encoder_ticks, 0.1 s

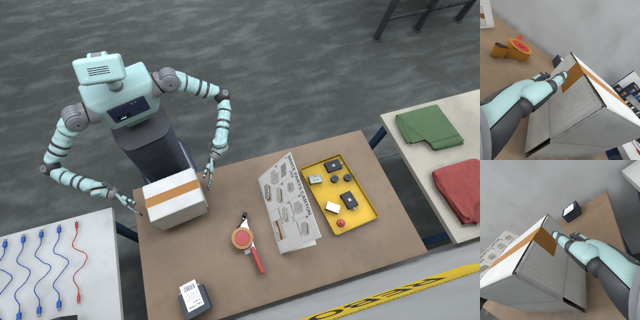R joints 16 57 -28 117 71 -18 88, 467 -144 152, 11 98 -14, 95 -15 -26, 41, tips 58 74 73, 29 122 78, 5 132 82. L joints 26 58 -34 101 137 -26 25, 499 158 142, -6 -99 -12, -98 3 22, 41, tips 58 -74 73, 29 -122 78, 4 -132 82. Torso joints 236. Base. Camera 1105 109 1480, -39 19 -90, 48 88 -2
2227,2694,1726,3381,2853,1840,3044,41,58,74,73,29,122,78,5,132,82,2338,2706,1659,3194,3609,1757,2337,41,58,-74,73,29,-122,78,4,-132,82,236,0,0,2048

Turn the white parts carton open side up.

2221,2618,1721,3358,2788,1849,3028,41,59,73,73,28,122,78,5,131,82,2334,2698,1664,3191,3610,1754,2330,41,58,-74,73,29,-122,78,4,-132,82,236,0,0,2048
